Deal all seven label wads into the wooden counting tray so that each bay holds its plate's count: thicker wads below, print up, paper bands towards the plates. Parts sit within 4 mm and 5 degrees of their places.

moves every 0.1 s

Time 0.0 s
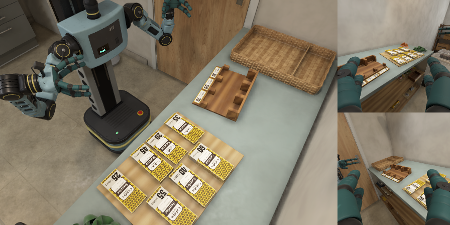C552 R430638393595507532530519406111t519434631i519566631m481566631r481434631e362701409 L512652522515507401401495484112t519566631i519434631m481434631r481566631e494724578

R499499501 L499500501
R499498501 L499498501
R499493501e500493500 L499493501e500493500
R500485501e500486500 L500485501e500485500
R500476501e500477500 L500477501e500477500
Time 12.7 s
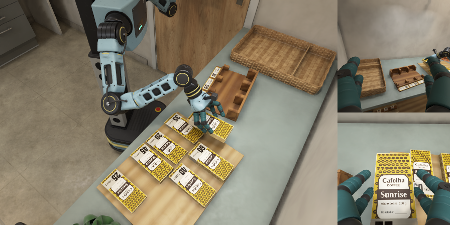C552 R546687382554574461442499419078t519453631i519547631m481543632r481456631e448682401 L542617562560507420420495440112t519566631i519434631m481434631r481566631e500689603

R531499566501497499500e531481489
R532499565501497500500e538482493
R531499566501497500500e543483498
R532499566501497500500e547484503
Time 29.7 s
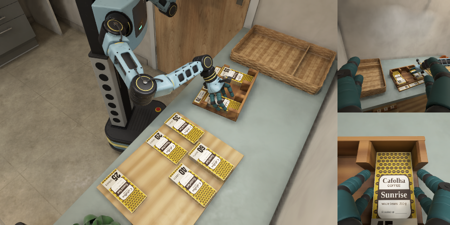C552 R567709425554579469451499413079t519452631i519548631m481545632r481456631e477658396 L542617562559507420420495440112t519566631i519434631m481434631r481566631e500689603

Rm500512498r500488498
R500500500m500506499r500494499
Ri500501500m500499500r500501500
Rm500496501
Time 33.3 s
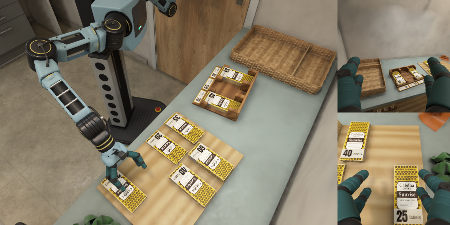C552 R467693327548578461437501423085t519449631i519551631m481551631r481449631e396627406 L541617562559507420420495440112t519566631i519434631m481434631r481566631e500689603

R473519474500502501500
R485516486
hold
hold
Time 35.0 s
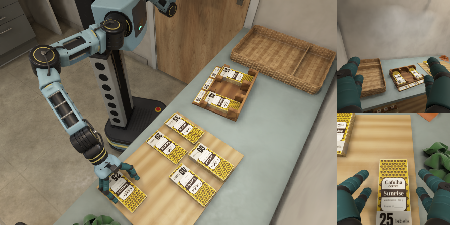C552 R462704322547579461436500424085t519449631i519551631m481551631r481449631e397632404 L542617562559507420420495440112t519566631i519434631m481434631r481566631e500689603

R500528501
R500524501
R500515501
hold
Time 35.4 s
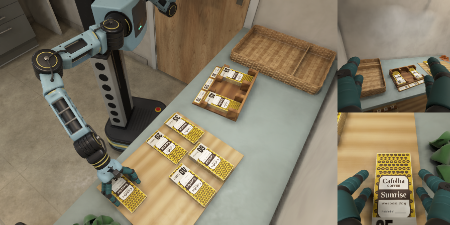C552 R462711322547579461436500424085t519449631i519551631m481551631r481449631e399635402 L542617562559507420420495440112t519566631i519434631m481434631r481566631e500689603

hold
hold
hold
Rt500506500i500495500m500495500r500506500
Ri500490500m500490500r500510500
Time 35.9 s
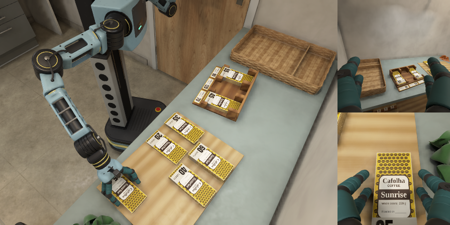C552 R462711322547579460436500423080t519452631i519549631m481550631r481451631e399635402 L542617562559507420420495440112t519566631i519434631m481434631r481566631e500689603

Rt500506500m500490500r500510500
Rt500506500i500496500m500495500r500505500
Ri500497500m500500499r500501500
Rt500505500i500493500m500492500r500508500
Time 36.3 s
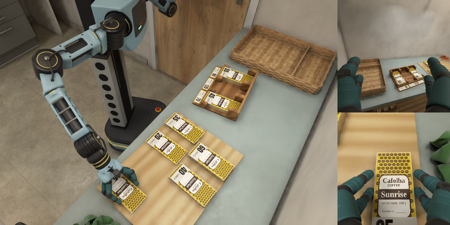C552 R462711322547579461436500424067t519459631i519542631m481546631r481456631e399635402 L542617562559507420420495440112t519566631i519434631m481434631r481566631e500689603

Rt500509500i500484499m500482500r500518499
Rt500512499i500480497m500476498r500524498
Rt500498500i500504500m500495500r500503500
Rm500495500r500503500
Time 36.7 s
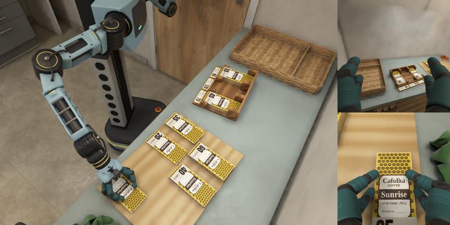C552 R462711322547579461436500424050t519465631i519531631m481545631r481457631e399635402 L542617562559507420420495440112t519566631i519434631m481434631r481566631e500689603

Rm500494500
Rm500493500r500505500
Rr500506500
Rm500492500
Rm500491500r500507500
R500494500m500490500r500508500
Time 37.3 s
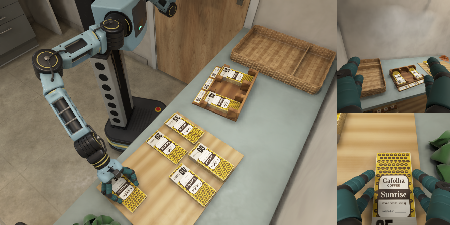C552 R462711322547579460436500424064t519460631i519540631m481544631r481456631e399635402 L542617562559507420420495440112t519566631i519434631m481434631r481566631e500689603

R500481500r500509500e495497505
R501464502m500489500
R504449506m500489500r500510500
R513446516499499500500m500488500r500511500
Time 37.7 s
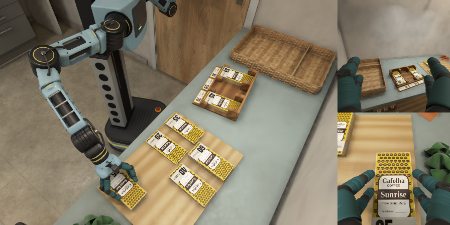C552 R463700323547579460435500424064t519460631i519540631m481544631r481456631e397632404 L542617562559507420420495440112t519566631i519434631m481434631r481566631e500689603

R527455528499498500500
R539470539500497500500m500487500r500512500
R546484547r500513500e504478502
R550494551501497500500m500486500r500514500
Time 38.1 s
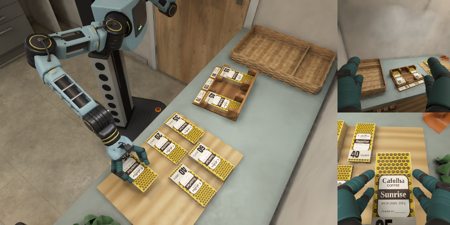C552 R475690335547579461437499422064t519460631i519540631m481543631r481456631e396623406 L542617562560507420420495440112t519566631i519434631m481434631r481566631e500689603

R551498552500497499500
R551499552500497499500m500485499r500515499
R551499553500497499500e515497488
R550499553501497499500m500484499r500516499e515505485
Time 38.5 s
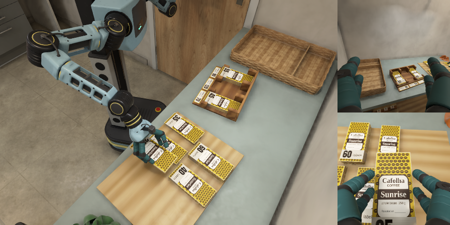C552 R492690351548579462439499420064t519460631i519540631m481543631r481456631e401618404 L542617562560507420420495440112t519566631i519434631m481434631r481566631e500689603

R550499552501497499500r500517499e517511482
R549499551500497499500m500483499e522514479
R550499551500497500500r500518499e529518475
R550499552500497500500m500482499
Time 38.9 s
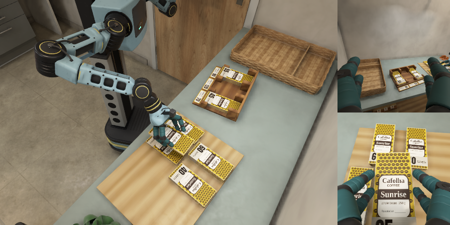C552 R509690368550579464442499419064t519460631i519540631m481543631r481456631e407623397 L542617562559507420420495440112t519566631i519434631m481434631r481566631e500689603

R550499551500497500500m500482498r500519498
R549499552500497499500m500481498r500520498
R549499551500497499500
R550498552500497499500m500480498r500521498
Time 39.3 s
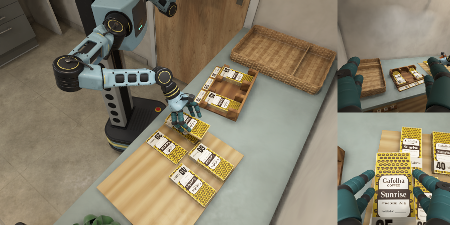C552 R525690385551579466445499417064t519460631i519540631m481543631r481457631e422631388 L542617562559507420420495440112t519566631i519434631m481434631r481566631e500689603

R550498551500497499500
R550499552500497499500m500479497r500522498
R549499552500497499500
R549499552500497500500m500478497r500523498
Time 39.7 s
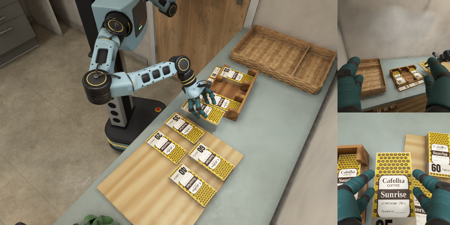C552 R542690401552579467447500415064t519460631i519540631m481543631r481457631e443642384 L542617562560507420420495440112t519566631i519434631m481434631r481566631e500689603

R549499552500497500500e569528510
R548500551m500477497r500524497
R548501550500497499500
R542504545r500525497
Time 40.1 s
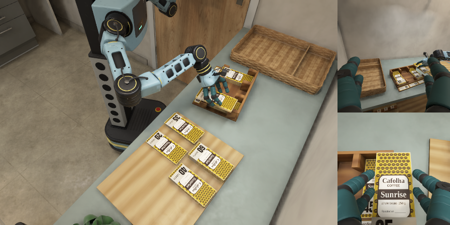C552 R559691418552579469449499414064t519460631i519540631m481543631r481457631e466651389 L542617562560507420420495440112t519566631i519434631m481434631r481566631e500689603

R533510536m500476497
R521511524r500526497
R510508512500499499500m500475497
R503504504r500527497
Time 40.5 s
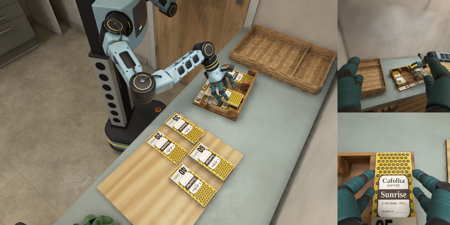C552 R566694426553579469450499413064t519460631i519540631m481543631r481457631e477655395 L542617562559507420420495440112t519566631i519434631m481434631r481566631e500689603

Rm500474496r500527496
Rr500528496
Rm500473496
Rr500529496
Rm500472496
R498499499r500530495
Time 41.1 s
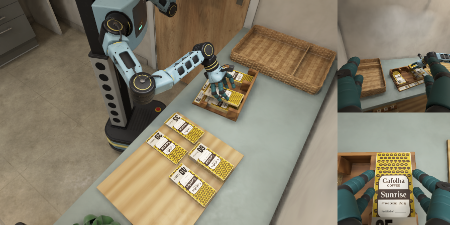C552 R567694426553579470451500413064t519460631i519540631m481543631r481457631e477655395 L542617562559507420420495440112t519566631i519434631m481434631r481566631e500689603

hold
Rm500471496
Rr500531495
Rm500470495
Rr500532494
Rm500469495
R499500500
R499503500m500468495r500533494
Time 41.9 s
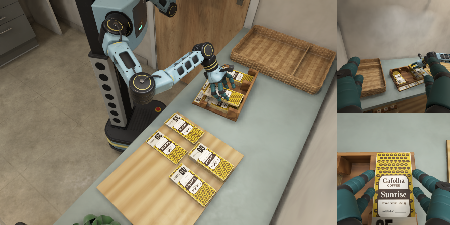C552 R566694426553579470451500413064t519460631i519540631m481543631r481457631e477655395 L542617562559507420420495440112t519566631i519434631m481434631r481566631e500689603

R499508500
R500514499
R501518499m500467494r500534493
R501521499
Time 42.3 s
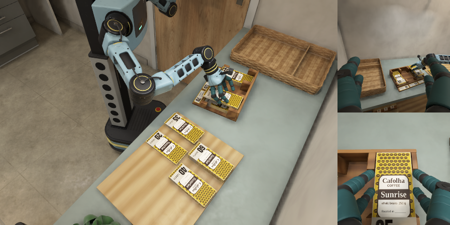C552 R567699425553579470451500413064t519460631i519540631m481543631r481457631e477656395 L542617562559507420420495440112t519566631i519434631m481434631r481566631e500689603

R500522499m500466494r500535493
R500519499
R499516499m500465494r500536493
R499510500r500536492
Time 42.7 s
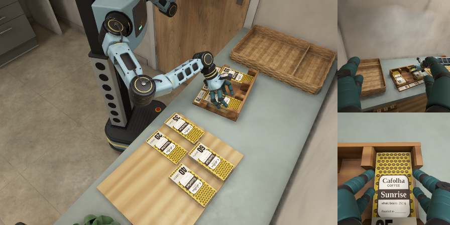C552 R567705425553579470451500413064t519460631i519540631m481543631r481457631e477659396 L542617562559507420420495440112t519566631i519434631m481434631r481566631e500689603

hold
Rm500464493r500537492
hold
Rm500463493
Rr500537492
Rt500490501i500510500m500509500r500490500
Rt500490500m500511499r500487499
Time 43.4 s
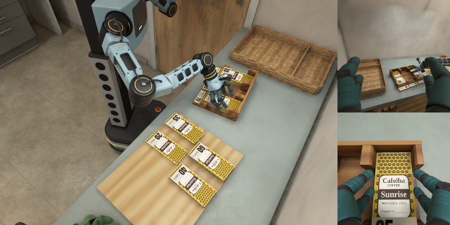C552 R567706425553579470451500413073t519455632i519544632m481545631r481455631e477659396 L542617562559507420420495440112t519566631i519434631m481434631r481566631e500689603

Rm500512499r500485498
Rm500509499
Rm500501500r500499500
Rm500497500r500505501
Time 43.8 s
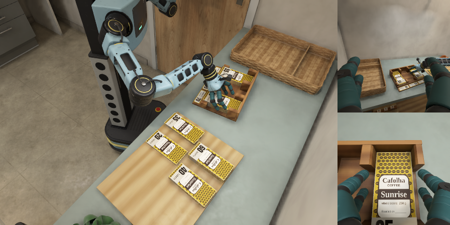C552 R567706425553579470451500413083t519450631i519550631m481554630r481444630e477659396 L542617562559507420420495440112t519566631i519434631m481434631r481566631e500689603

Rm500496501
Rm500497501
hold
hold
R499486500t500499501i500501500
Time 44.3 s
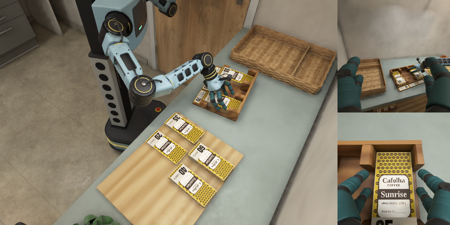C552 R567706425553579470451500413083t519450631i519550631m481551631r481449631e477659396 L542617562559507420420495440112t519566631i519434631m481434631r481566631e500689603

R499472498t500499501
R497457491t500499500
R494453481501502500500
R488464464500503500500
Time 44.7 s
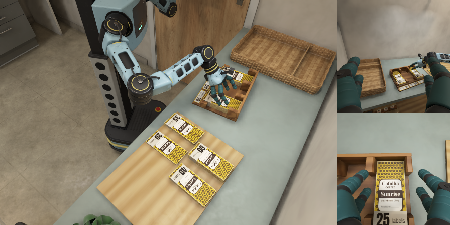C552 R566693422553579470450500413085t519449631i519550631m481551631r481449631e476655394 L542617562559507420420495440112t519566631i519434631m481434631r481566631e500689603

R484480447500504500500
R481493436500504500500
R480500431500505500500
R479501430500505500500
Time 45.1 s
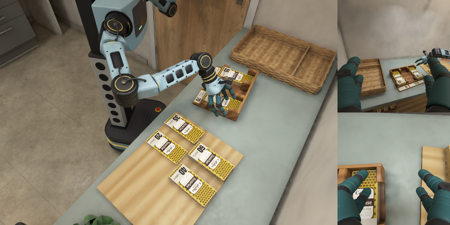C552 R560690401552579467446500416085t519449631i519550631m481551631r481449631e464650388 L542617562559507420420495440112t519566631i519434631m481434631r481566631e500689603

R479502430500506500500
R479501431500506500500
R479501431499506500500
R479501430499505500500
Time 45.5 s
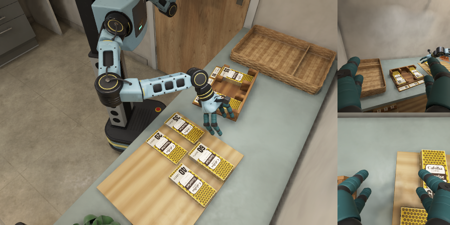C552 R554691378549579464441500419085t519449631i519550631m481551631r481449631e452646385 L542617562559507420420495440112t519566631i519434631m481434631r481566631e500689603

R479502431499505500500
R479505432500505500500
R480508437500505500500
R484514449
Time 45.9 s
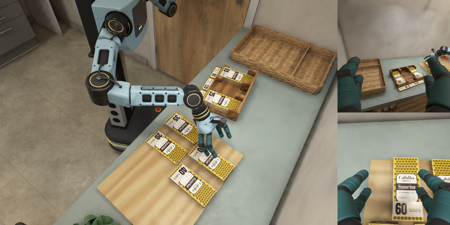C552 R548693359548579462437500422085t519449631i519550631m481551631r481449631e445643384 L542617562559507420420495440112t519566631i519434631m481434631r481566631e500689603

R488519464499503500500
R493516480
hold
hold
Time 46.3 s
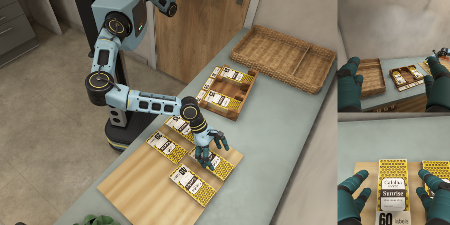C552 R545698349547579460435500424085t519449631i519550631m481551631r481449631e445644384 L542617562559507420420495440112t519566631i519434631m481434631r481566631e500689603

hold
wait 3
R500499502
hold
R500499502
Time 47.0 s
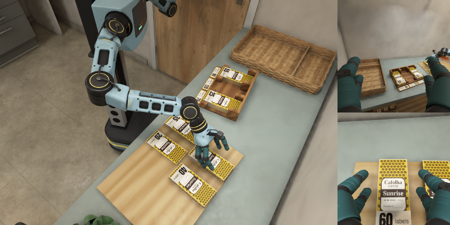C552 R545698349547579460435500424085t519449631i519550631m481551631r481449631e445644384 L542617562559507420420495440112t519566631i519434631m481434631r481566631e500689603

hold
hold
hold
R499509501
R499519501
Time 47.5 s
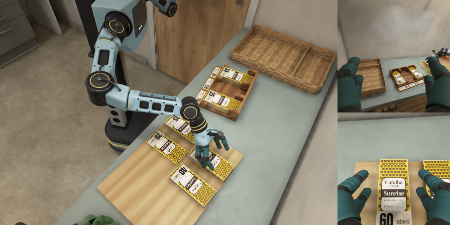C552 R545700349547579460435500424085t519449631i519550631m481551631r481449631e445644384 L542617562559507420420495440112t519566631i519434631m481434631r481566631e500689603

R499527501
R499527500
R499519501
hold
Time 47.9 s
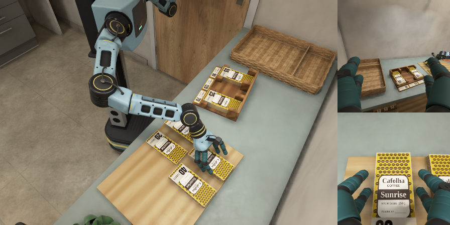C552 R545708349547579460435500424085t519449631i519550631m481551631r481449631e446646385 L542617562559507420420495440112t519566631i519434631m481434631r481566631e500689603

hold
hold
hold
Rt500504500i500497500m500493500r500508500
Rm500489501r500513501
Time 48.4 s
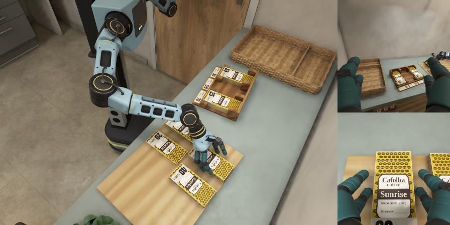C552 R545708349547579460435500424083t519450631i519549631m481548632r481452631e446646385 L542617562559507420420495440112t519566631i519434631m481434631r481566631e500689603

Rm500490500r500512500
Rm500491500r500509500
Rm500490500r500513500
Rm500489500r500514500
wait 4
R499499500
hold
hold
R499486500
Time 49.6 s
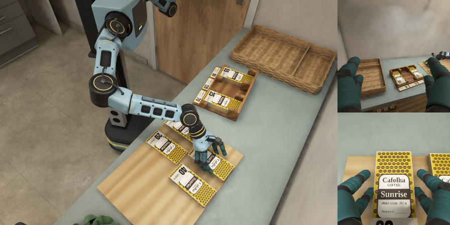C552 R545708349547579460435500424079t519452631i519548631m481544632r481457631e446646385 L542617562559507420420495440112t519566631i519434631m481434631r481566631e500689603

R499471501
R501452506500499499500
R503443515
R509449532500498500500
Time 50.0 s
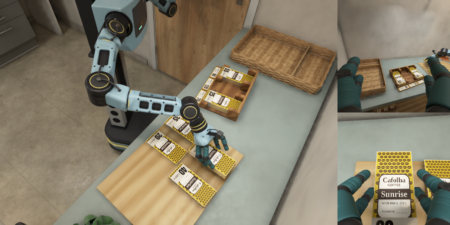C552 R545696350547579460436500424079t519452631i519548631m481545632r481457631e444643384 L542617562559507420420495440112t519566631i519434631m481434631r481566631e500689603

R515463549500497500500
R521480562500496500500e518501500
R523490568500496500500e525506502
R523496571500496500500e529508503
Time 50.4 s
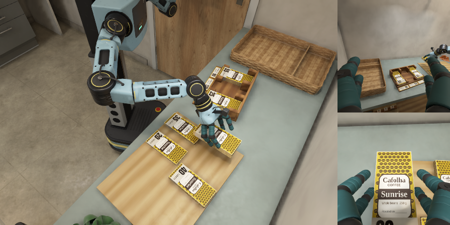C552 R551687368549579462438500421079t519452631i519548631m481545632r481458631e448643384 L542617562559507420420495440112t519566631i519434631m481434631r481566631e500689603

R522498571500496500500
R522498571500496500500
R523498571500496500500
R523498571501495500500
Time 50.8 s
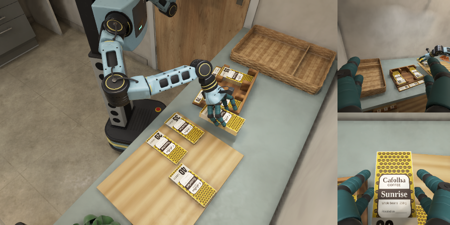C552 R559687391550579464442499419079t519452631i519548631m481545632r481458631e459647386 L542617562559507420420495440112t519566631i519434631m481434631r481566631e500689603

R523499571501495500500
R522499570500495500500
R522499570500496500500
R522498570500496500500
